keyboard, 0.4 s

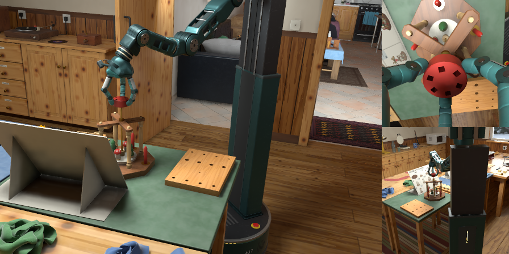R -233 455 1322, 0 100 0, 85 0 52, 50, tips 0 -34 152, 29 17 152, -29 17 152. Base. Camera 1502, 2 38 92, 100 -5 0

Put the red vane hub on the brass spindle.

> f8 x14
